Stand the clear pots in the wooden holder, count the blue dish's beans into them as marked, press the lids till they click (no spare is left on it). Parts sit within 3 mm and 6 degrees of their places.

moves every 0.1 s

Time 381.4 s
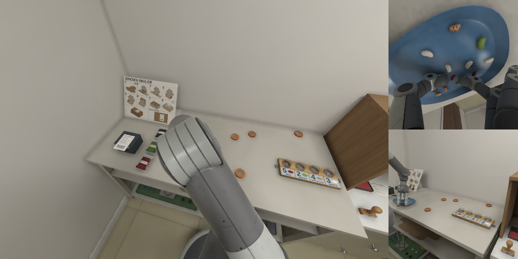C547 R490686347495598481569490429017t500479657i530622659m500519660r470623659e497553286

Rm500495500
Rt500503501m500495500
R501502499t500503501m500495500
Rm500495500
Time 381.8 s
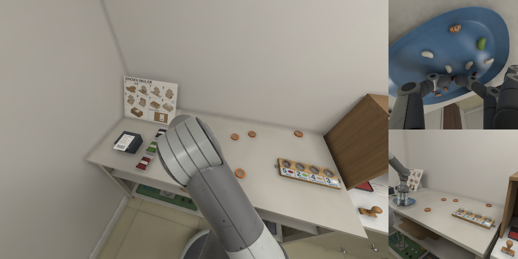C547 R490686347495598481569490429006t500484658i530621660m500513660r470622660e498553286

Rt500503501m500495500
Rt500499500m500499499
R501499499t500500499i500502499m500497497r500501499
R501496499t500501499i500497502m500496497r500497503
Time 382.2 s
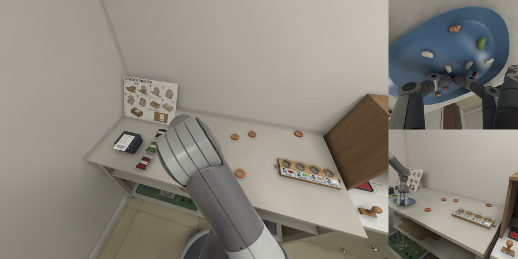C547 R490686347495598481569490429002t500485658i530622660m500510660r470622660e498553286

R501491499t500502499i500494505m500496498r500494505
R501486500i500492506r500493505
R501484500i500492506m500498500r500496503
R500484500t500501499i500497502r500498501
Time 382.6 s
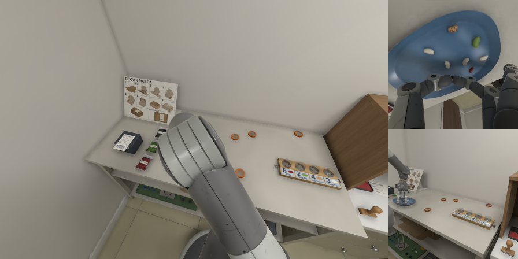C547 R490681347495598481569490429001t500484658i530614666m500509659r470614666e499551284

R500489500i500497502r500497502
Rt500502500m500497499
hold
hold
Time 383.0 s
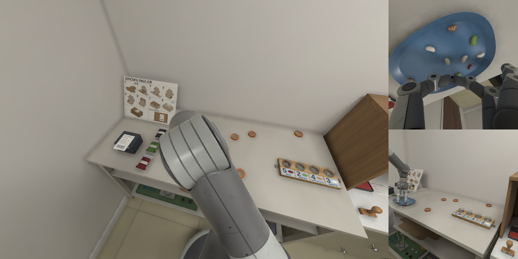C547 R490678347495598480569489429001t500485658i530611668m500509660r470612667e500549283

R500490500
R503480500
R515474500
R529475500501500499500
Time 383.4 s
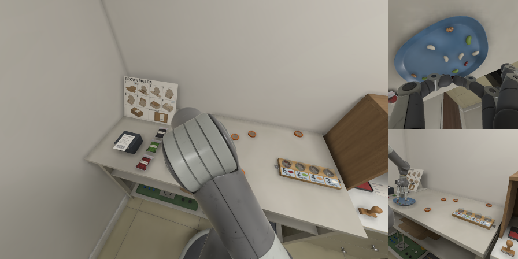C547 R493671347495598481569490429001t500485658i530611668m500509660r470612667e503546280

R542483502501499499500
R550491502501499498500
R553497502
R552499501501500498500
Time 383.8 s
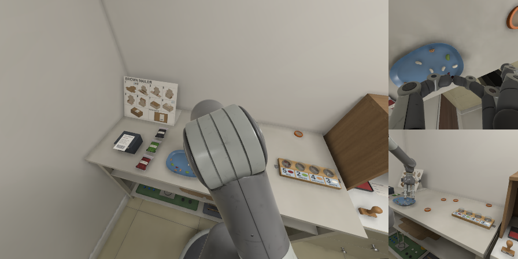C547 R513666348497598482570490429001t500485658i530611668m500509660r470612667e511540279

R552500502t500502499i500499501m500496498r500498501
R552501502501499498500t500503498i500498501m500495497
R553500502i500497501r500496502
R553500501501500498500i500497502m500494497r500495503
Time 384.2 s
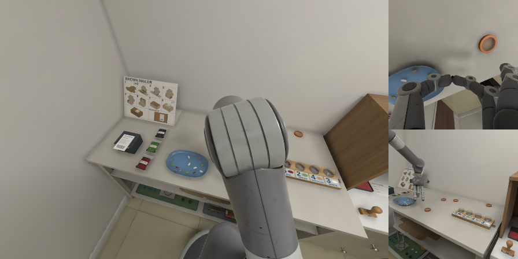C547 R537666348499599484570489429001t500485658i530609669m500509660r470609669e519539282

R553500501501500498500i500494503r500494504
R552500502501500498500i500493504r500494503
R552499502501500498500i500495503r500495502
R552499502501500498500i500497502
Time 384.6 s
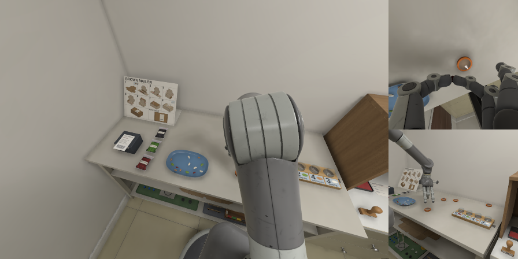C547 R560666349501599485570489429001t500485658i530602673m500509660r470601673e526539286

R552500502502499498500
R553501502m500495497e515505512
R553500501501500498500r500501500
R552499502501500498500
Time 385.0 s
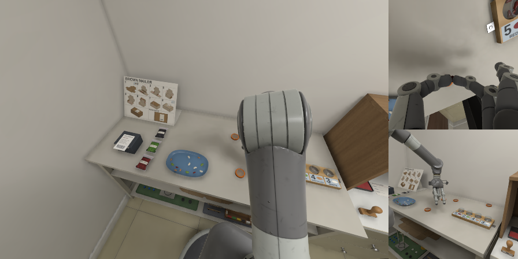C547 R583666350503599487570489430001t500485658i530601674m500509660r470601673e534541292

R552500501501500498500r500500501
R552500502502500498500i500499500r500499501
R552500502502500498500
R552500501
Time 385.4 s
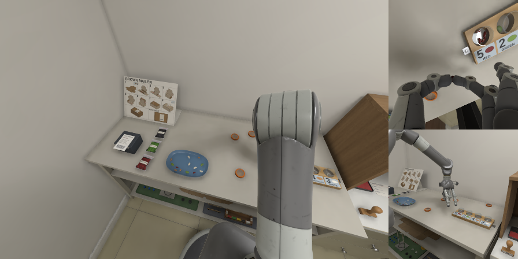C547 R606666351505599489570488430001t500485658i530600674m500509660r470601674e544545298

R553501501501499498500
R551504502502499498500i500501500
R545511502502500498500
R537518501
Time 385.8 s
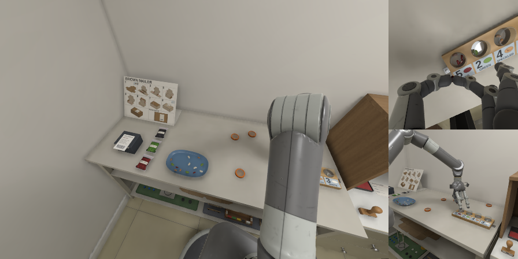C547 R628668352507599491570488430001t500485658i530601673m500509660r470601674e556551304

R521521501
R507519500501500499500i500499500
R500512500
Rt500503499
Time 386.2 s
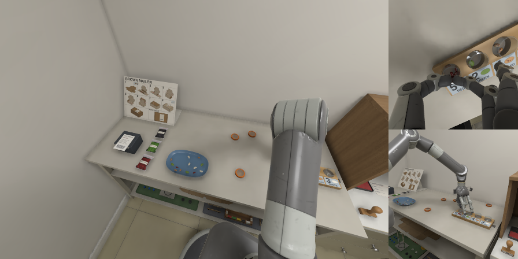C547 R634676352508599491570488430001t500485658i530600674m500509660r470601674e561556308

Rt500502499i500504498m500496498r500503498
Ri500507496r500506497
Ri500505497m500497498r500505497
R500499500t500501500i500499501m500499500r500499500
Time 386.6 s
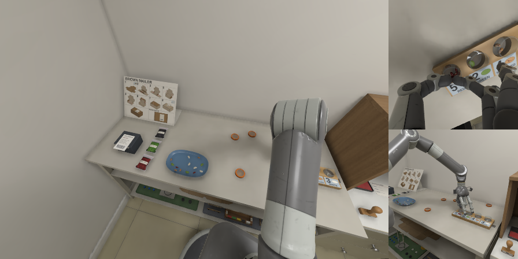C547 R634676352508599491570488430001t500485658i530605671m500509660r470606671e560556308

R500498500t500499500i500495503m500501500r500495502
R500497500t500498500m500502500r500496502
R499495500t500496500m500504500
R497488500t500491500i500508495m500511500r500508496
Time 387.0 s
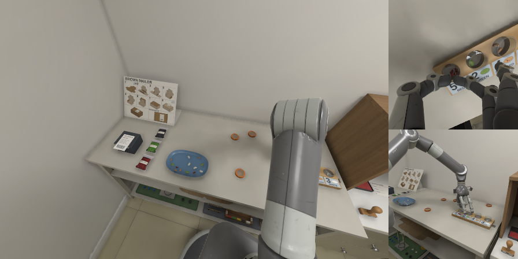C547 R634675352508599491570488430004t500483658i530601674m500511660r470601673e560555307

R492481500t500493500i500516490m500511500r500516490
R476481500500500499500i500516490r500518488
R461486500501499498500i500514490r500514490
R450492500501499498500i500509493r500508493
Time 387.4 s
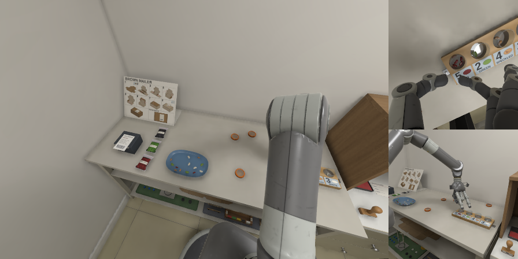C547 R624667352510599493570488430021t500477658i530618663m500521660r470620661e552549302

R446497500500500498500i500506494r500505496
R445500500500500498500i500504497
R445500500500499498500
R445500499501499498500
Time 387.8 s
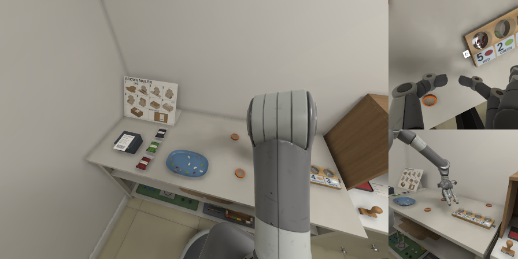C547 R600667352513599494570486430022t500476658i530624657m500522660r470625657e537543294

R445500500501499498500
R445500500500500498500
R446500500500500498500
R446501500501499498500
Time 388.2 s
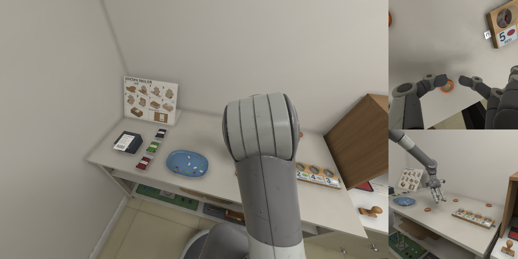C547 R576667352517598495570484431022t500476658i530625657m500522660r470625657e524540286

R445500500
R445500500501500499500
R446500500501500498500
R446500500500499498500
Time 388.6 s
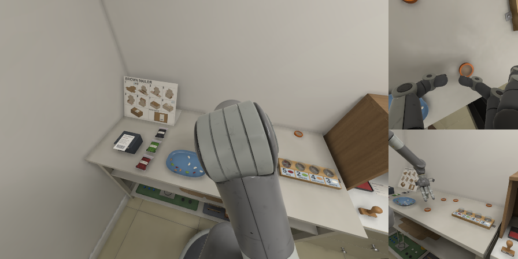C547 R552667352520598497570484431022t500476658i530625657m500522660r470625657e513540279

R445500500500499498500
R445501500501499498500
R446502500
R448508500501500499500
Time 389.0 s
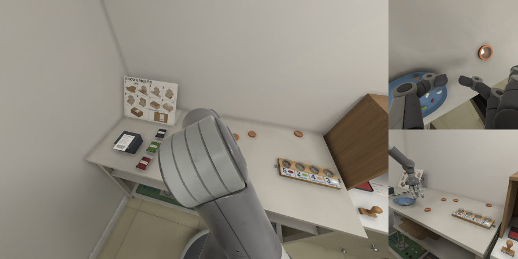C547 R528667352523597498570482431022t500476658i530625657m500522660r470625657e502542273

R452517500501500498500
R464529500
R479537500
R492534500
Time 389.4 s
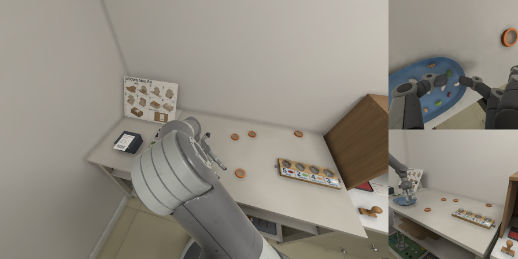C547 R512679352526597499570481431022t500476658i530625657m500522660r470624657e491551275

R499525500
R501512500501500500500
hold
hold
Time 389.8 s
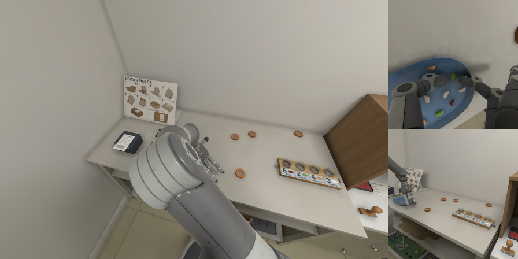C547 R511685352526597500570481431022t500476658i530625657m500522660r470624657e488555277

hold
R501502500t500504500m500495500
R500503499t500505500
R500503499m500495500
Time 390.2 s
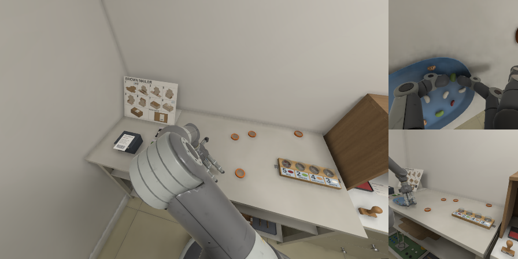C547 R511686352526597500570481431014t500480657i530625657m500518660r470624657e488555277

R501503499t500503501m500495500
R501503499t500503501m500495500
Rm500495500
Rt500503501m500495500
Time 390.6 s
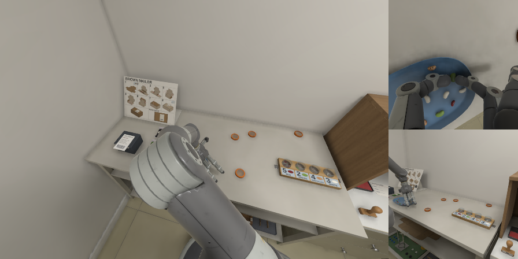C547 R511686352525597500570482431008t500483657i530625657m500514661r470624657e489555277

Rt500499500i500499501m500497498
R501499499t500500499i500495504m500494496r500496503
R501495499t500502499i500493506m500493496r500492506
R501490499i500493506m500494497r500493506
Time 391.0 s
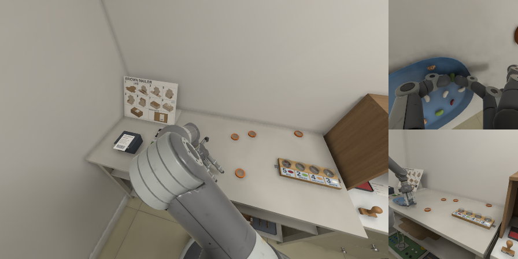C547 R511684352526597500570481431007t500482658i530619662m500512660r470619662e489554277

R500486500i500492506m500497499r500492506
R500483500t500502499r500492506
R500483500t500502499i500497502r500495503
R500490500i500497502r500496502
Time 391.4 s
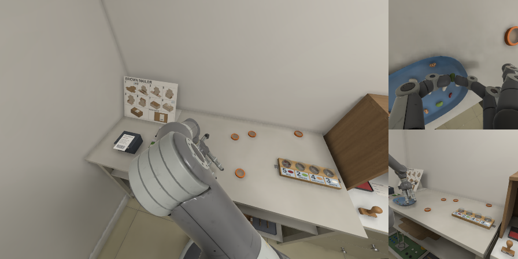C547 R511678352526597500570481431007t500482658i530613666m500512661r470611667e491551274

R500497500i500497502
hold
hold
R501490500
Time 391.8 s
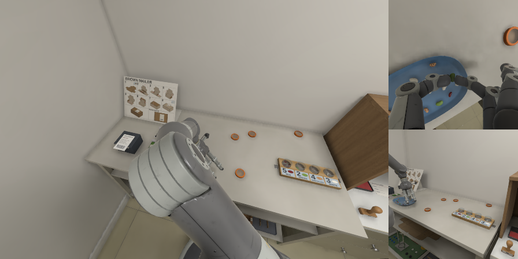C547 R511677352526597500570481431007t500482658i530610668m500512661r470609668e491550274

R504481500500499500500
R516476498499498501500
R530477495499496502500
R543484495499495502500
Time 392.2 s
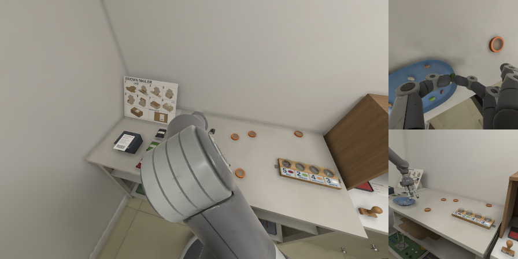C547 R520667351524597500573482434007t500482658i530610668m500512661r470609668e498544270

R550493494499496501500
R551498494499495501500
R551499493499495501500t500503498i500499500r500500501
R552499493499495501500i500497502m500496498r500498502
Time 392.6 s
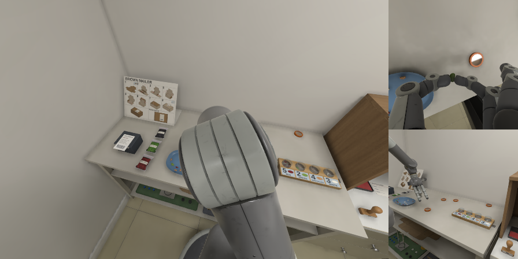C547 R543666348522598501578483440006t500483658i530609669m500512661r470610668e509537272

R552500494499495502500t500504498i500496502r500496503
R551500494499495502500i500494503m500495497r500495503
R551500493499495501500i500494503r500496502
R551500493499496501500r500496502
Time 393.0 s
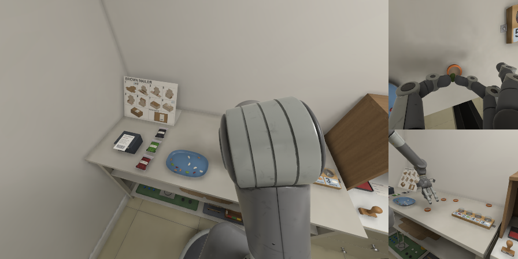C547 R565666345519598501584484447006t500483657i530603672m500513661r470604672e522534275

R552500494499496501500i500497502r500496502
R552499494499495501500
R551499494499495501500
R551500494499495501500
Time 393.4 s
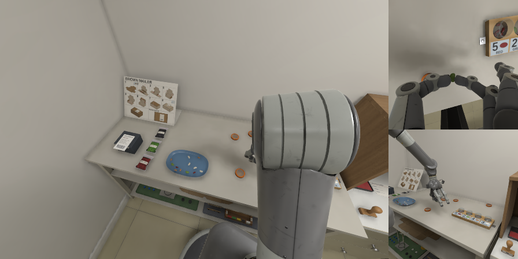C547 R588666342516599500588485454006t500483657i530601673m500513661r470601673e533533280

R551500494498495501500
R552500494498495501500
R552500494499495501500
R551500496499496501500
